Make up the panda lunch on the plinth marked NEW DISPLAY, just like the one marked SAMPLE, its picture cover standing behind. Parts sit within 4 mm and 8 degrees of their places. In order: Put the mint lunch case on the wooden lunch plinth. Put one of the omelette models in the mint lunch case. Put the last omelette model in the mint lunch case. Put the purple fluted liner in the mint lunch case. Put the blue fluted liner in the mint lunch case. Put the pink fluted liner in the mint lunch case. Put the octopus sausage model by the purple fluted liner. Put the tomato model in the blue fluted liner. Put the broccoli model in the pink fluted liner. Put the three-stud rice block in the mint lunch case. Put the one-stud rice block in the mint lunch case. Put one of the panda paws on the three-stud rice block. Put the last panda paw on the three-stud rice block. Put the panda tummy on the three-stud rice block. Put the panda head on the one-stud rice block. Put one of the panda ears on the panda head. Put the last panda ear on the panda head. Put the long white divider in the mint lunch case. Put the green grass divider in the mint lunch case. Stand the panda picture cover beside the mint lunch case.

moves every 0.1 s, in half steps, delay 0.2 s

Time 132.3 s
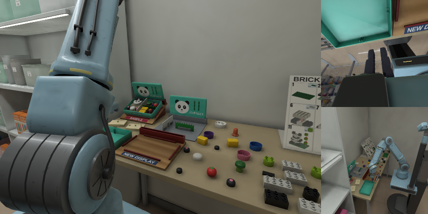C517 R440567409500600499589500455013e472456364

R415530559
R419530557
R429530547
R450528535
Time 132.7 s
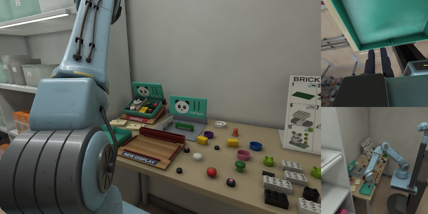C517 R421574422500600500589500455013e461468377

R472526520
R489516509
R496504502
hold
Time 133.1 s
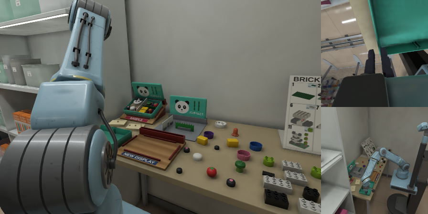C517 R410580430500600500589500455013e452477384

hold
R510506499
R518512498500498500500
R516522498
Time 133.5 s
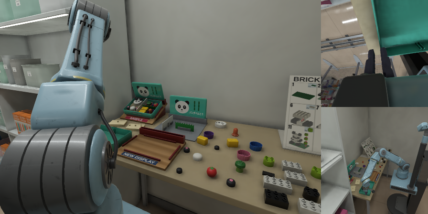C517 R409581430500600500590500455013e452478384

R508530499
R504528499500500498500
R502516500
R502508498
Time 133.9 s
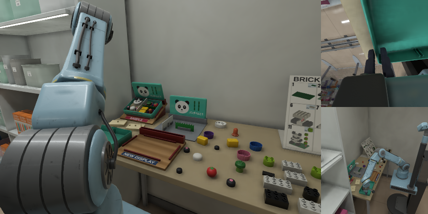C517 R412586430500600500590500456013e453480385

hold
hold
R500500500500500500487
hold
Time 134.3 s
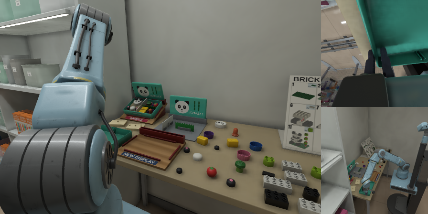C517 R413588430501600500590499456013e452481386

hold
hold
R500498500
R498480500
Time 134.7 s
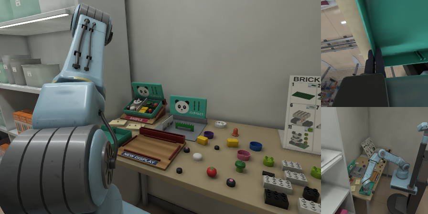C517 R413588430501600500590499456002e452481386

R504462499
R533452488
R563454476502500498500e548450468
R586466465502502498500
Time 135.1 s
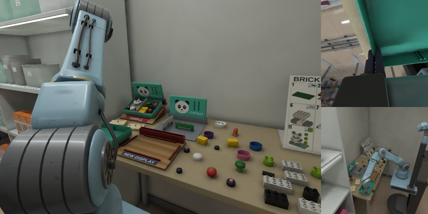C517 R413582429500600500590500456002e453478385

R596482461501502496500
R600492461
R604494458501502496500
R604494458501502496500
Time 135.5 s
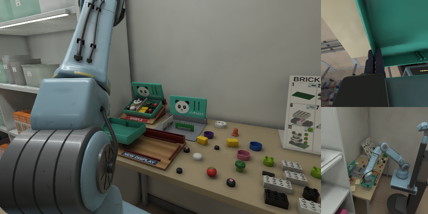C517 R432576422502600502590499455002e464468377

R598496459501502496500
R592502464501502496500
R581510467e536490481
R552522479499500496500e524504499
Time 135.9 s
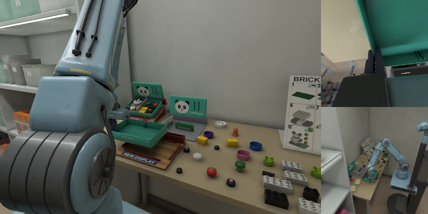C517 R454576412504600503589497454002e474460369

R527528490e505512511
R508520497
hold
hold
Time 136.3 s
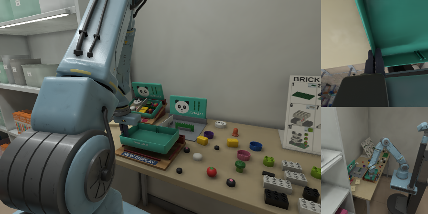C517 R464580409506600503589496454002e479460367

hold
hold
R504510501500502498500
R508520501
R506518501
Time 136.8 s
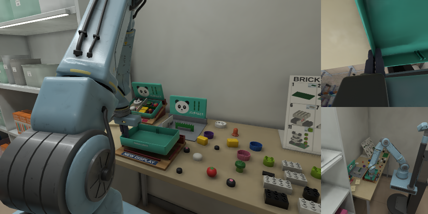C517 R464581408506600503589496454002e479460368

R500510498
R494504497
R490502497
R494500499500500502500
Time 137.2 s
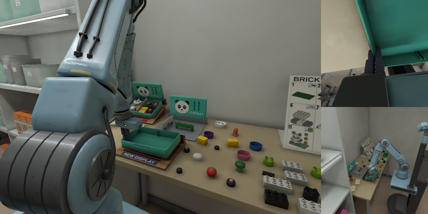C517 R464584408506600503588496453002e478462370

R496502501499500504500
R498504502495500507500
R500506502495500509500
R502506504
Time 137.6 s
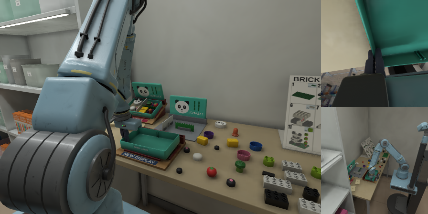C517 R464585408505600502588496453002e478463371

R502504502
R502504502
hold
hold
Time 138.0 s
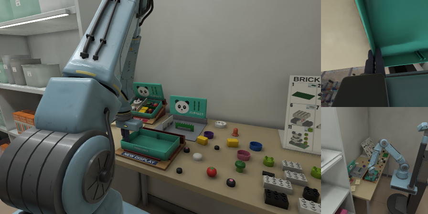C517 R464585408501600500588499453002e483464371

R502504502500500500510
R502504502500500500507
hold
hold
R498498500
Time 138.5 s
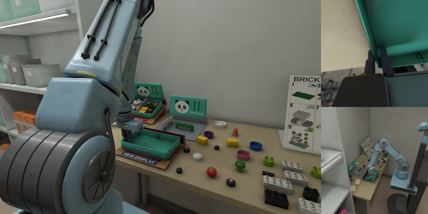C517 R464586408501600500588499453013e483465372

R498496500
R498484500
R500468500
R504452499
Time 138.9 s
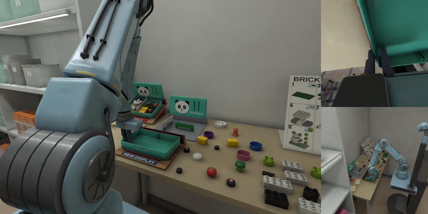C517 R464585408501600500588499453013e483464372

R514440502
R539446503500504500535
R571468505500508500500
R598492508500510500500
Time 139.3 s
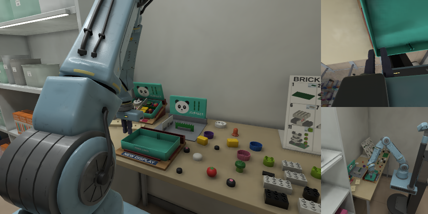C517 R466574409501600500588499453013e485459365

R608506510500510500500e565514490
R610512510500510500500e567520491
R612514510500512500500e561520492
R612514510500512500500
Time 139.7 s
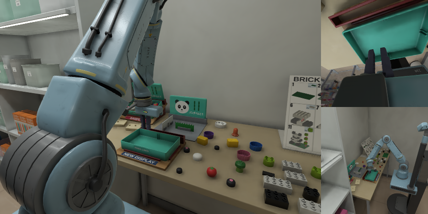C517 R487572410501600500585499447015e495458360

R612512510500512500500
R612512510500512500500
R612512510500510500500
R606514509500510500500
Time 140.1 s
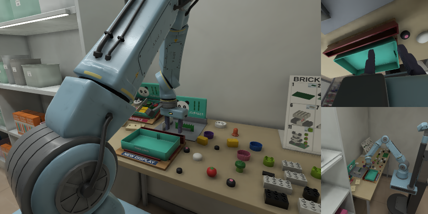C517 R511575412501600500579499439048e508463358

R598516508500510500500
R576518508500508500500
R551522506
R527518503502502500500
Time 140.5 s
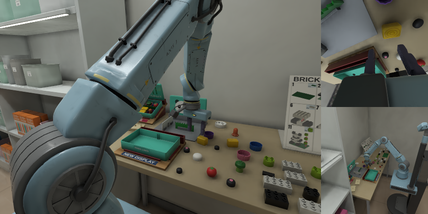C517 R533578414500600499575499434048e520470357

R510508501
hold
R500500500
hold
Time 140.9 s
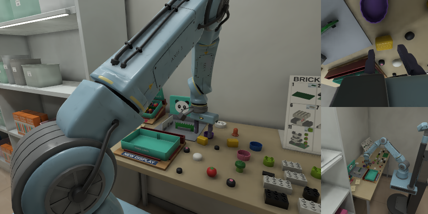C517 R538581415500600500574500433048e524474358

R500510500500502498500
R500528502500504498500
R500536500498504500500
R502532498
R504520498
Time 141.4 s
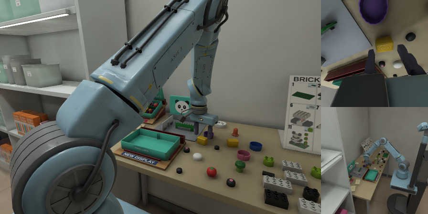C517 R538584415501600500573499431048e524475359

R502510498
R500504500
hold
R500500500500500500485
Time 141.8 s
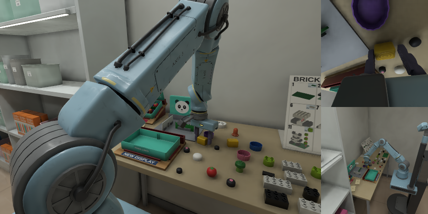C517 R539589414500600499572499431048e525478361

hold
R500500500
hold
R500498500
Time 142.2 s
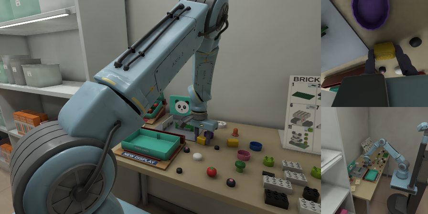C517 R538589414500600499572499431040e525478361

R500484500500500500492
R498464498e497480480
R489442495
R476432489500498500500
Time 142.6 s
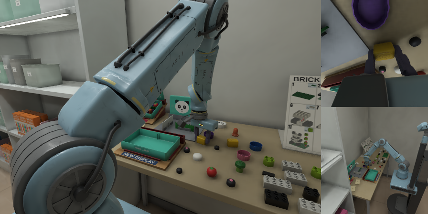C517 R538588414500600499572499431039e525478360

R449446478500492500500
R423470468500488500500
R410488461500486500500
R406496460500486500500
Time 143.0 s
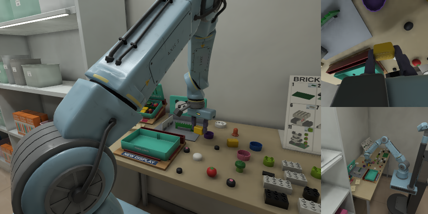C517 R533575412501600499574499433039e520468354

R404498460500486500500
R406498460500486500500
R408500459498486502500
R410500461498486502500e461478495
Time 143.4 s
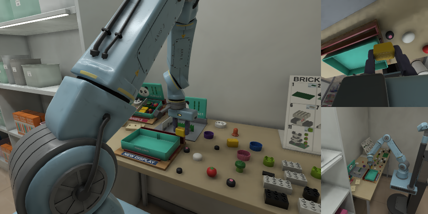C517 R513574403501600500581499441039e509460352

R417502464500486500500e462482499
R429506469500488500500
R447512477500492500500
R470516486500496500500
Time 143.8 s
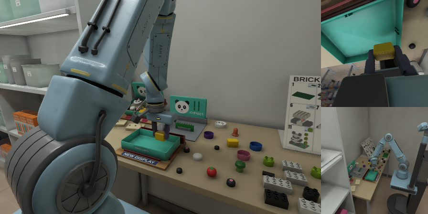C517 R493574395501600500586499449039e500455351

R487512494
hold
hold
hold
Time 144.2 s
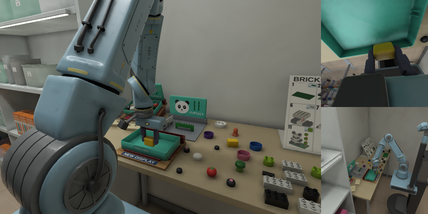C517 R485576391501600500588499453039e495454353

R500508502502500500500
R498516502502498500500
R500526500502498500500
R500532500
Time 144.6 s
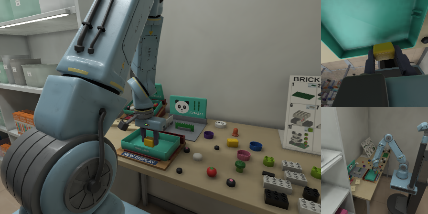C517 R485578392501600501588500453039e495454354

R500534500
R500528500
R500516500
hold
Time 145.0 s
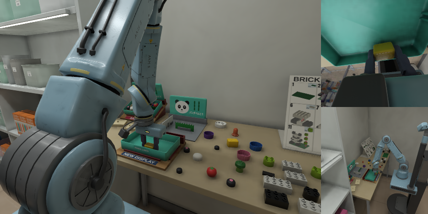C517 R485584392501600501589500454039e494458360

hold
hold
R502500500500500500510
R502500500500500500505
hold
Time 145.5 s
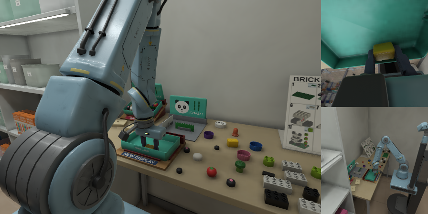C517 R485585392501600501589500454039e493459362

hold
hold
R498498500
R496494502
R498480500
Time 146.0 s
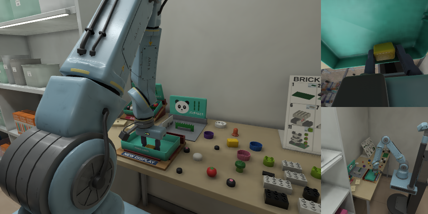C517 R485585392501600501589500454044e493459361

R502464500
R514452502
R531450506500498500504
R560464510500492500500
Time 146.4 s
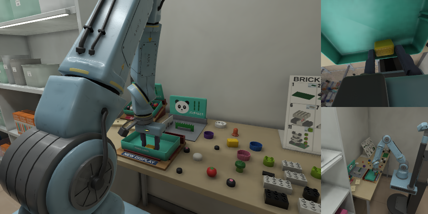C517 R485581392501600501589499454044e494456358

R582484514500488500500
R599500518498486500500
R599506518500486500500
R601508517500486500500e571530485
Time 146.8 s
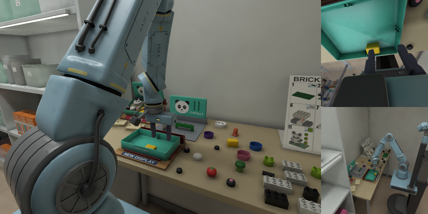C517 R497573394501600501591499458048e502454349

R603508517500486500500
R605508517500486500500
R599508518500486500500
R599508518498486500500
